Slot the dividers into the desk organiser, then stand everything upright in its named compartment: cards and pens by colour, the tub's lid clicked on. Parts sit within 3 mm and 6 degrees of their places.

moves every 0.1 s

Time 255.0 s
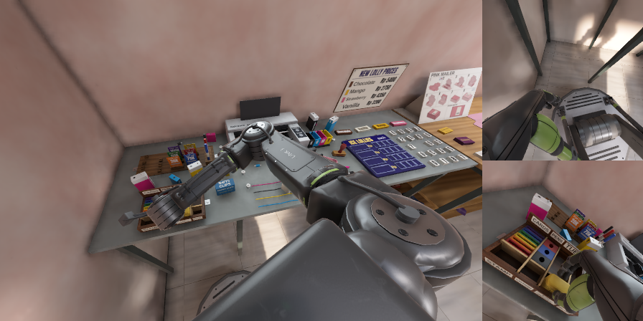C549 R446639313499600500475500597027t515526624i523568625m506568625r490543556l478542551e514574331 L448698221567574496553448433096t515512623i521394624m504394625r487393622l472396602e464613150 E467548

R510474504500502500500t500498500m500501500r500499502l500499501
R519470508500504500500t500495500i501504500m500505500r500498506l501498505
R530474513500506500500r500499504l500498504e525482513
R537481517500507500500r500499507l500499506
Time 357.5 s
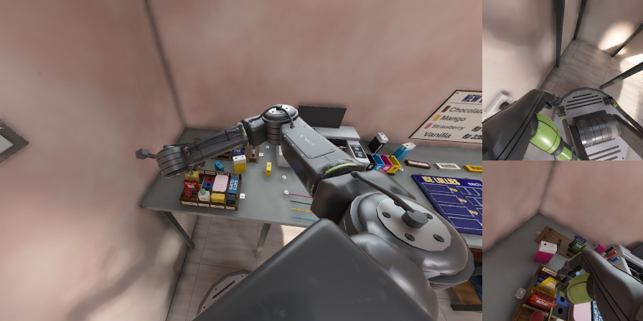C549 R454623343487599508521495598000t515541624i524552625m506554625r490543555l478541551e527566337 L448697221567574496553448433096t515512623i521394624m504394625r487393622l472396602e465613150 E467548

R501505499
R501506500
R502505500
R503503499
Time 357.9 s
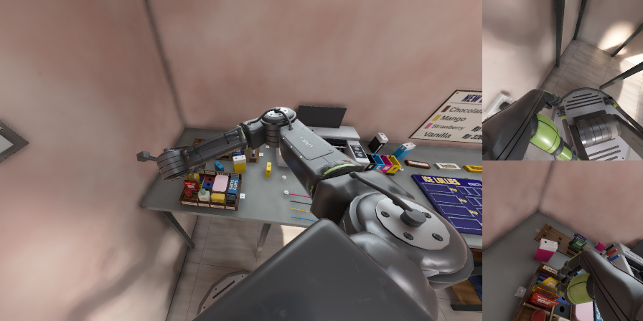C549 R454625343488599508522495597000t515541624i524552625m506554625r490543555l478541551e526567337 L448697221567574496553448433096t515512623i521394624m504394625r487393622l472396602e465613150 E467548

R504502499
R502502500500500498500
R498503500500500496500
R494505500499500494500
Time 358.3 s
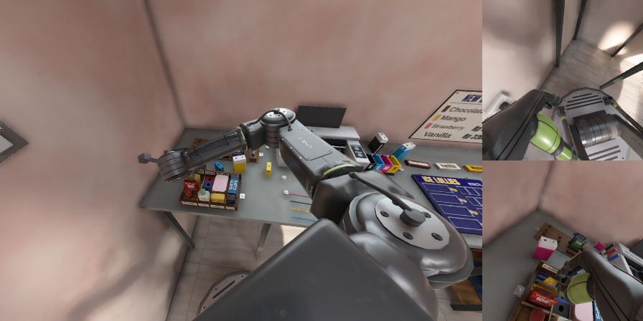C549 R454627343490599508522494597000t515541624i524552625m506554625r490543555l478541551e525568336 L448697221567574496553448433096t515512623i521394624m504394625r487393622l472396602e464613150 E467548

R493506501499500493500e484496496
R494505501499500494500e485496496
R495502500500500495500e488500496
Re495502498
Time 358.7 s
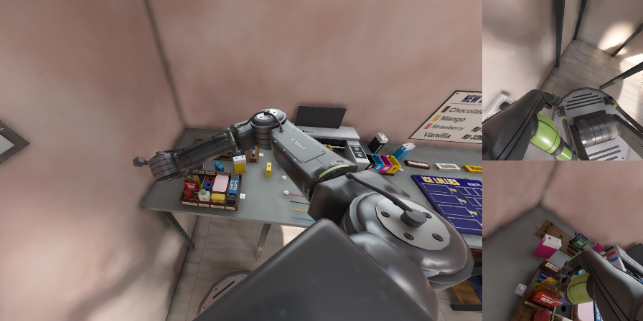C549 R452630343500600507521493597000t515541624i524552625m506554625r490543555l478541551e519568335 L448698221567574496553448433096t515512623i521394624m504394625r487393622l472396602e465613150 E467548

hold
hold
R500500500t501505499i499497499m500498499
Rt500499500i500499500m500499500
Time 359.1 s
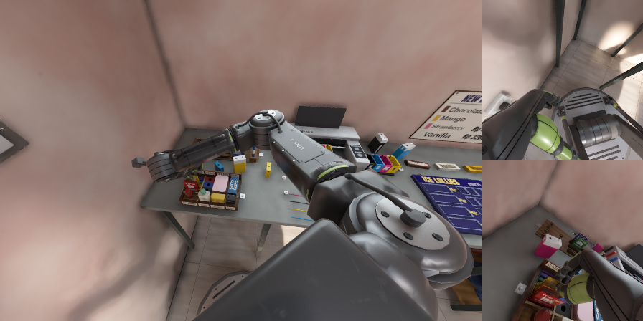C549 R452630343500600507521493597000t515540624i524552625m506554625r490543555l478541551e518568334 L448698221567574496553448433096t515512623i521394624m504394625r487393622l472396602e464613150 E467548

R501500500t500498500i500502500m500502500
R501498501t500496500i500504500m500505500
R502492503t500495500i500507500m500506500r500499502l500499501
R504486507i500506500r500496504l500498505
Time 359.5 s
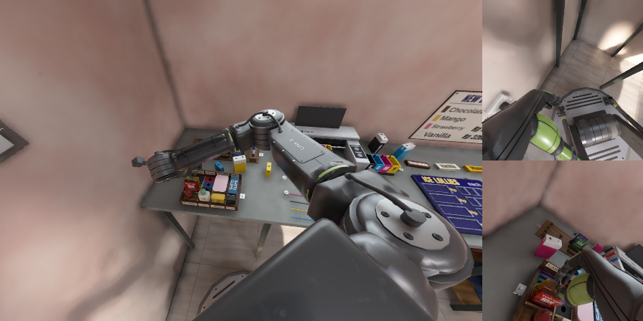C549 R452629344500600507521493597006t515536624i524556625m506559625r490543556l478541551e519567335 L448698221567574496553448433096t515512623i521394624m504394625r487393622l472396602e465613150 E467548

R511487520500499500500r500499505l500499504
R518490534499498500500r500499503l500499503
R523494545499498500500t500499500r500501504l501499504e530488509
R524496548r500500504l501499504
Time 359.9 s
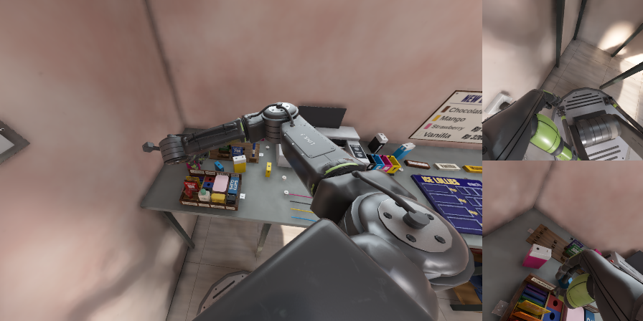C549 R458624357500600506519494598012t515534624i524560625m506561625r490541561l478539556e528563338 L448698221567574496553448433096t515512623i521394624m504394625r487393622l472396602e465613150 E467548

R525498549500498500500
R524498548500498500500i500501500r500500502
R524497548500498500500l500500501
R524497548500498500500r500499501e518494502
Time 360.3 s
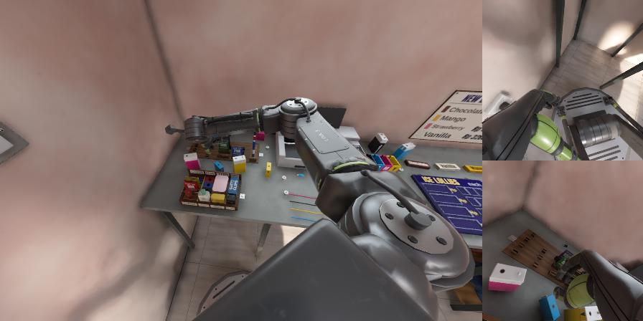C549 R469624378500600505516495599012t515533624i524561625m506561625r490541565l479539559e539562339 L448698221567574496553448433096t515512623i521394624m504394625r487393622l472396602e464613150 E467548

R524498548500498500500r500499501
R522500545500498500500
R518505535
R513512524500499500500
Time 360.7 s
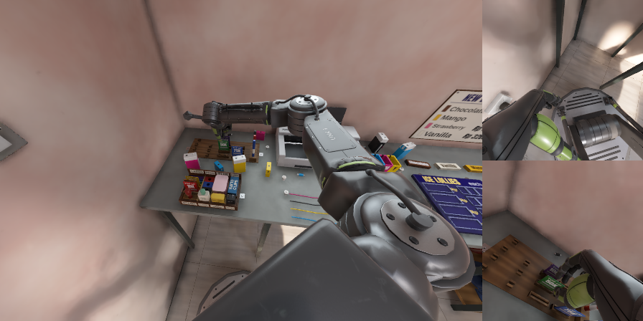C549 R478624397501600504514496599013t515533624i524561625m506561625r490540566l478539560e543561339 L448697221567574496553448433096t515512623i521394624m504394625r487393622l472396602e464613150 E467548

R506517512
R501518503t500504500i500496500m500495500
R499515498
R500510499t500504500i500496500m500495500
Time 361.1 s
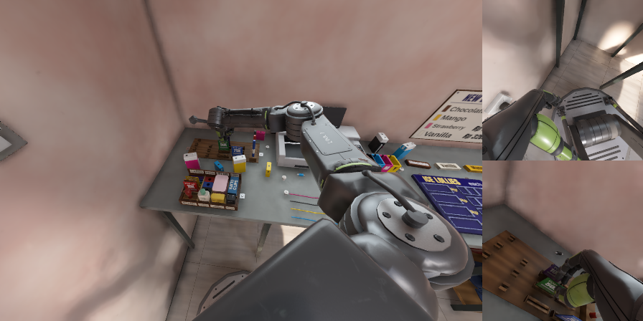C549 R480632400501600504513496599007t515536624i524558625m506557625r490540566l478539560e543565339 L448697221567574496553448433096t515512623i521394624m504394625r487393622l472396602e464613149 E467548

R500504499t500504500i500496500m500495500
Rt500504500i500496500m500495500
Rt500504500i500496500
R500499499t500499500i500495500m500500499
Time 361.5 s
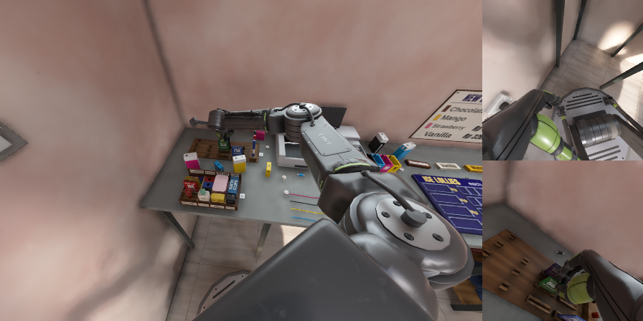C549 R480633400501600504513496599000t515539625i524554625m506553626r490540566l478539560e542565339 L448697221567574496553448433096t515512623i521394624m504394625r487393622l472396602e464613150 E467548

Rt501504498i499499499m500497498
Rt501509497i499498499m500495498r500500498l501501498
Rt501513496i499498498m500495498r500500497
Rt501511496r500500497l501500497
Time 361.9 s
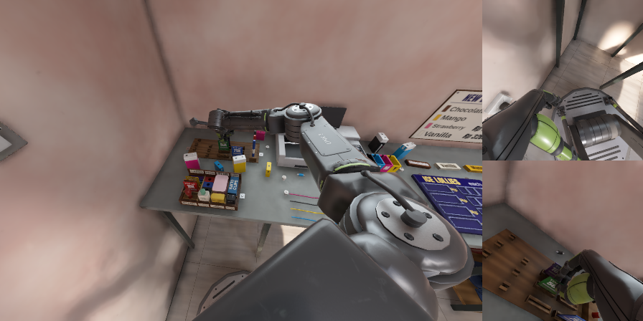C549 R480633400501600504513496599000t515540624i524553625m507552625r490540564l479539558e542565339 L448697221567574496553448433096t515512623i521394624m504394625r487393622l472396602e464613150 E467548

Ri499496498m499494497r500500497l501500497
R499498499r500500497
Rt501510497r500500497l500500498
Ri499496499r500500497l500500498
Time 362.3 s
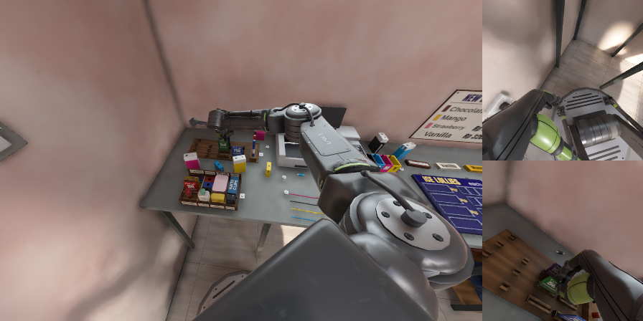C549 R480633400501600504513496599000t515540624i524553625m506552625r490540560l479539555e542565339 L448697221567574496553448433096t515512623i521394624m504394625r487393622l472396602e464613150 E467548

hold
Rr500501498l500501498
R500494499
R500486499e501492501
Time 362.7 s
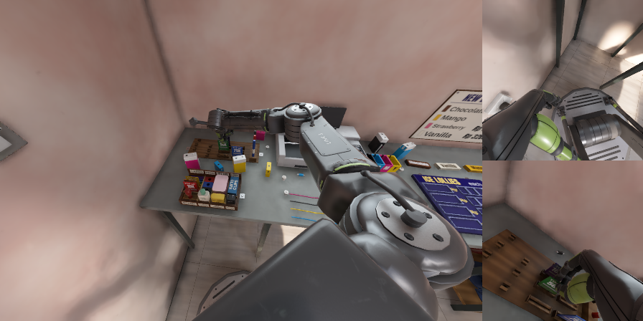C549 R479632400501600504513496599000t515540624i524553625m506552625r491541558l479540553e542565339 L448697221567574496553448433096t515512623i521394624m504394625r487393622l472396602e464613149 E467548

R500477497500500501500r499501499l500501499e504486502
R498470493
R494470484500500501500
R487472472500500502500r500501499l500501499
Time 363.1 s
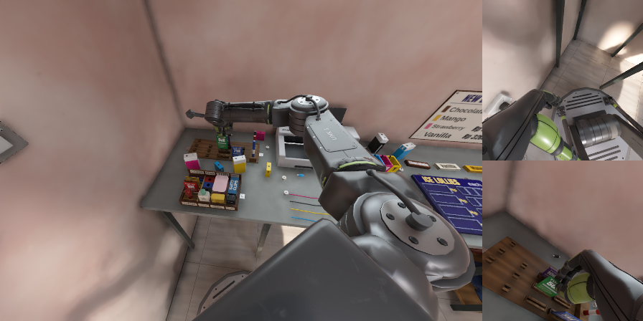C549 R478622397499600504513496599000t515540624i524553625m506552625r490541557l478541552e544560339 L448698221567574496553448433096t515512623i521394624m504394625r487393622l472396602e464613150 E467548

R484479463500500502500
R481483458501500502500
R479487455501500503500e494495500
R479488454500500503500e491495500
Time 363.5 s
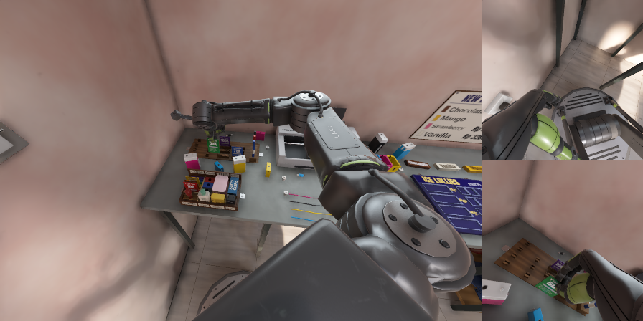C549 R470615380495600506513495599000t515540624i524553625m506552625r490542556l478542551e544558340 L448698221567574496553448433096t515512623i521394624m504394625r487393622l472396602e464613150 E467548

R479488454500500503500e486496500
R479489453500500503500e484496500
R479491454500500503500
R480498456500500502500
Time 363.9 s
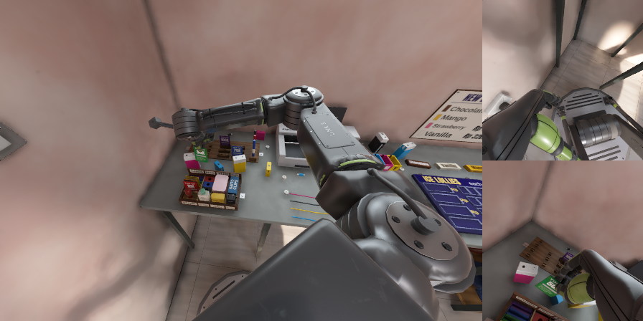C549 R460609360491599507514495599000t515540624i524553625m506552625r490542556l478542551e537555340 L448697221567574496553448433096t515512623i521394624m504394625r487393622l472396602e465613150 E467548

R483508463500500502500
R487521473500500502500
R492527483
R497523492
